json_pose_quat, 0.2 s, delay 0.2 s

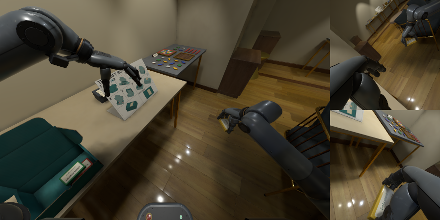R 501 -327 903, 0 -1 -100, 100 9 0, 77, tips 16 0 124, 28 95 127, 6 91 125, -17 91 121. L 480 153 1150, 5 -7 -100, -50 86 -9, 96, tips 17 13 122, 29 -106 123, 6 -107 124, -18 -107 121. Base. Head 0 45. Camera 132 -1 1379, 71 0 -71, 0 -100 0
{"right": {"position": [0.501, -0.327, 0.903], "rotation": [0.001, 0.675, 0.738, -0.004], "gripper": 0.077, "thumb": [0.016, 0.000, 0.124], "index": [0.028, 0.095, 0.127], "middle": [0.006, 0.091, 0.125], "ring": [-0.017, 0.091, 0.121]}, "left": {"position": [0.480, 0.153, 1.150], "rotation": [0.015, -0.260, 0.965, -0.041], "gripper": 0.096, "thumb": [0.017, 0.013, 0.122], "index": [0.029, -0.106, 0.123], "middle": [0.006, -0.107, 0.124], "ring": [-0.018, -0.107, 0.121]}, "base": [0.000, 0.000, 0.000], "head": [-0.001, 0.786]}

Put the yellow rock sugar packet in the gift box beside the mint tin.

{"right": {"position": [0.501, -0.326, 0.904], "rotation": [0.002, 0.675, 0.738, -0.004], "gripper": 0.062, "thumb": [0.016, 0.011, 0.125], "index": [0.030, 0.095, 0.127], "middle": [0.006, 0.085, 0.125], "ring": [-0.017, 0.089, 0.121]}, "left": {"position": [0.479, 0.154, 1.150], "rotation": [0.015, -0.260, 0.964, -0.042], "thumb": [0.017, 0.013, 0.121]}, "base": [-0.006, -0.001, 0.218]}
